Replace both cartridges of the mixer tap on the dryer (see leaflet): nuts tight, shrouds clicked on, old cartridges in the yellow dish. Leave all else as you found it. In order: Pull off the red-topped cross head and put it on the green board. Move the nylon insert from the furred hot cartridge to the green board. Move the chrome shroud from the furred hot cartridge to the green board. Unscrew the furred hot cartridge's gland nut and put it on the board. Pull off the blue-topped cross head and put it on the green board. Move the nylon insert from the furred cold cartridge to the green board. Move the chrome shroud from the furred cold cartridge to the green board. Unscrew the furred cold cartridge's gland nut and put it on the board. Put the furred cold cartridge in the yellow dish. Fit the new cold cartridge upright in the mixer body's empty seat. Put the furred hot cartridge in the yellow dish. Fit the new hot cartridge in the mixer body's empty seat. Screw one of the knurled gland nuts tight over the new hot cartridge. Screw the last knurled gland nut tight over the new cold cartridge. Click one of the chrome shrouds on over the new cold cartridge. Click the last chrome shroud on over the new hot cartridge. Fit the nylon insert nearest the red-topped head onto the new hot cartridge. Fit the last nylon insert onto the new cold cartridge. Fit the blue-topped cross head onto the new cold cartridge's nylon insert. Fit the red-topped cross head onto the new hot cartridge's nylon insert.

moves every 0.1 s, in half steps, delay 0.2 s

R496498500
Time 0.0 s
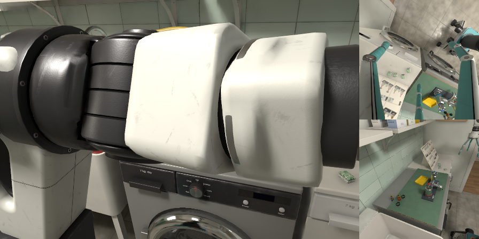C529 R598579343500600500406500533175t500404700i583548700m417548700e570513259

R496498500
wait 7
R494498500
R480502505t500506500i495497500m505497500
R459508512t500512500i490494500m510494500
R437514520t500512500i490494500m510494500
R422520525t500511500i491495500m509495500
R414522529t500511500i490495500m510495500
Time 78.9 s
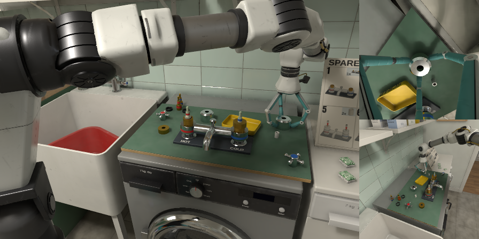C529 R589633460500600500489500401057t500467677i531519689m470518688e547526386

R490424493500524500500t500499500
R481406489500548500500i500500496e506480474
R465400480500574500500
R450406471500590500500
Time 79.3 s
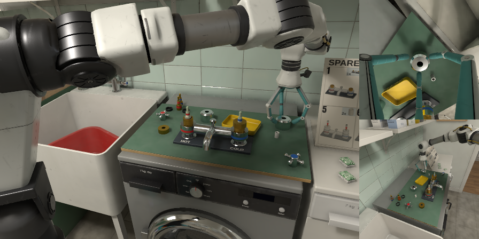C529 R588623460501600500481500402061t500463686i531519687m468518687e548521382

R440422464500600502500
R438436464500604502500
R438450464500606502500
R438460464500606502500
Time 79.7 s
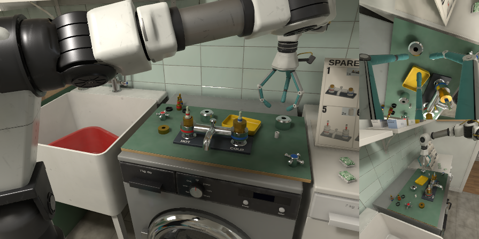C529 R580608456501600500432500426062t500463686i532519686m468518686e549512371

R438466464500606502500e494466466
R438470464500606502500e494470468
R436472464500606502500e492468469
R432476462500606502500e490464471
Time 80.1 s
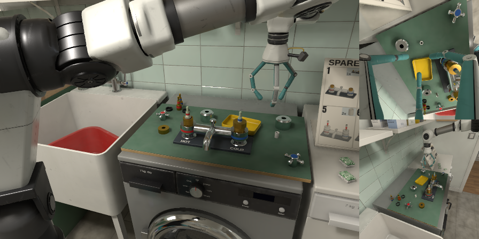C529 R569601449501600500402501483062t500463686i532519686m468518686e547504363

R424480457500606502500e486458469
R419484453500604502500e484456469
R415492451500598500500e482458471
R415502453500588502500
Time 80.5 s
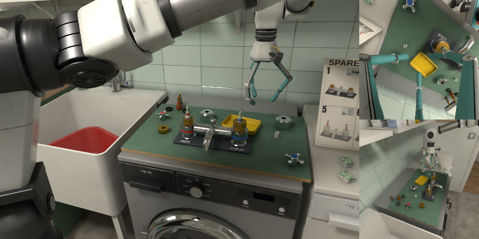C529 R557598443500600500411500546062t500463686i532519686m468518686e544495356

R432518462500566502500
R455532475500546502500
R477554487498524502500
R490570493
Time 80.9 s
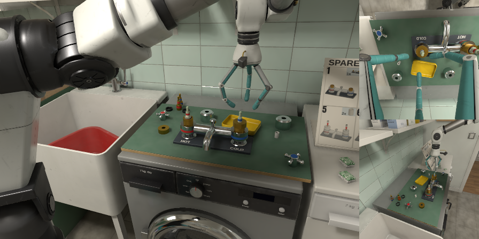C529 R543599435501600500444500583062t500463686i532519686m468518686e541489353

R496574498
R500566500
R498540498
R498518498
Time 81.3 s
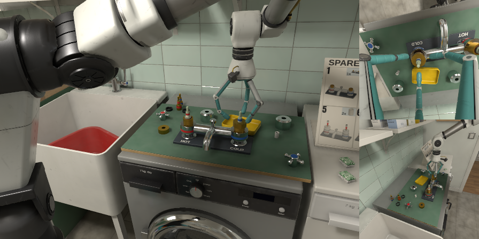C529 R542611434500600499450501587062t500463686i532519686m468518686e543492358

R496502498
hold
hold
hold
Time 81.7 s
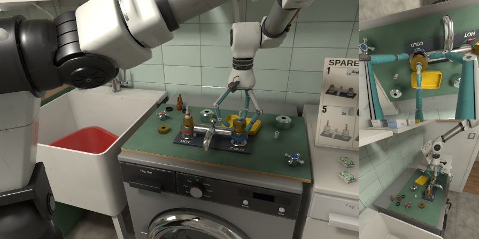C529 R542615434500600499450500587062t500463686i532519686m468518686e544493359

hold
R498498500
R500498500
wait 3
R496512500t500503493i498498493m502499493e508518504
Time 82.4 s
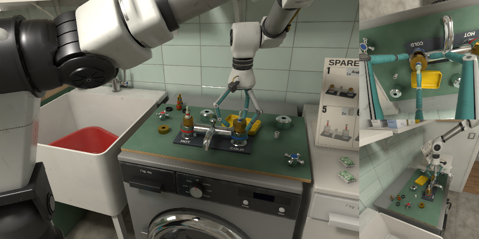C529 R542615434500600499450500587062t500463686i532519686m468518686e544493359

R496526500t500505487i496497487m504498487
R496524500t500505487i496498487m503498487
R498512498t500504489i497498488m503498488
Rt500504494i497498493m503498493
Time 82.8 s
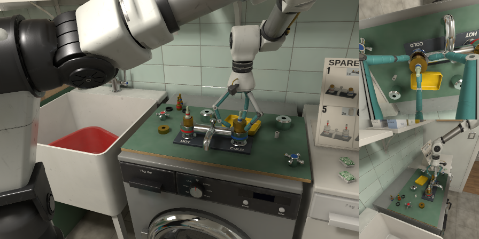C529 R542619434500600499450500587051t500468674i528516674m472516675e545496360

R498498498t500504497i496498496m504498496
R498496500502498500500t500504499m503498499
R498496500502496500500t500506500i496498500m505497500
R498496500500494500500t500500499i496497500
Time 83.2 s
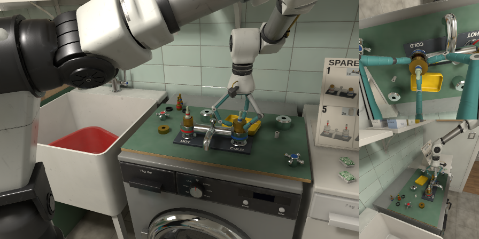C529 R542619434500600500450500586042t500472668i524514667m476514668e545496360

R498498500500490500500i500499500m501500500
R498498500500480500500t500510495i491494495m510494495
R498498498500464500500t500520490i481489489m519489488
R498496498500426498500t500526485i474485483m526485482
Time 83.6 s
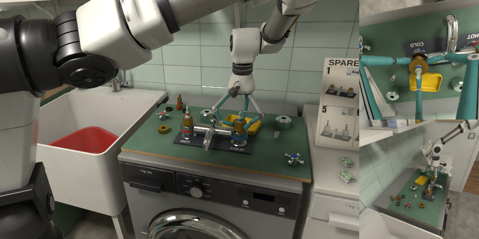C529 R542619434500600500444500583039t500473667i522513667m478512668e545496359

R496496500500390498500t500523486m526485483e508524493
R496496500500366500500t500522487
R496496500500358500500t500522488m525484484
R496496500500354498500e506524494
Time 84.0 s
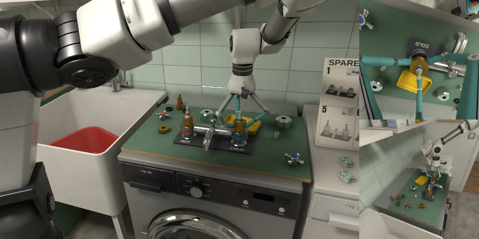C529 R542619434500600500408500539037t500475666i522512666m480513667e546498358

R496494500500354498500
R498496500500354498500
R498496500500354498500e506522494
R498494500500354498500
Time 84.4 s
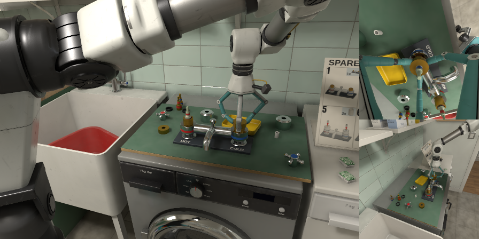C529 R542619434499600500412499453037t500476666i523512666m480514667e546501356

R498494500500354500500i473486484m524482484
R498496500500354500500e506522494
R498496500502354500500
R498496502502354500500
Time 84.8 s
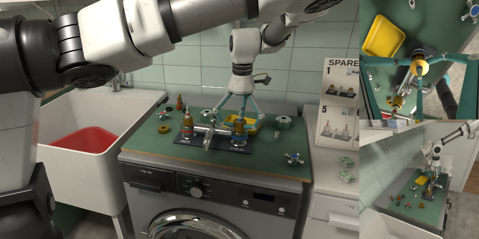C529 R542619434500600499482499402037t500476666i522513667m480514667e547504355

R498496502502354500500e504520496
R498496502500354500500
R498496502500354500500t500521489m525482483
R498496502500354500500e502514498
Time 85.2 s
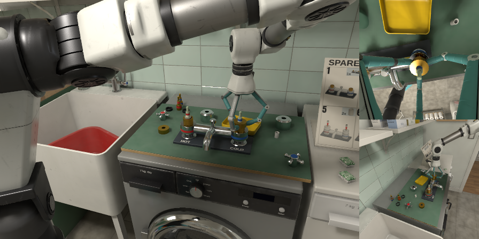C529 R542619434500600500566500425037t500476666i522513667m479513667e548507353

R496496502502354502500
R496496502500354502500e504520496
R496496502500354502500
R496496502500354500500
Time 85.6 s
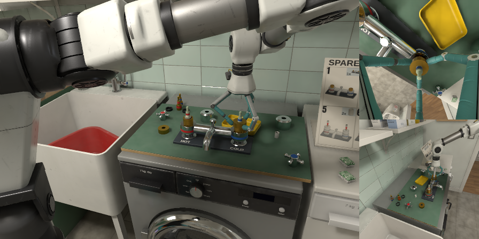C529 R542619434500600500600500505037t500476666i522513667m479513667e548509352

R496496502500364500500e502512500
R496496502500404500500
hold
hold
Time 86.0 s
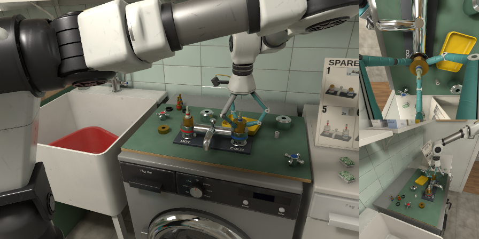C529 R542619434501600501565499576037t500475666i522513667m479513667e548510351

Rt500521489i473486483m525483482
hold
Rt500516492i479489488m520486487
R496496502498504500500t500506498i492496497m507495497
R496496502498510500500t500499500i500500501m500500501
R496496502498524500500i501501500m499500500
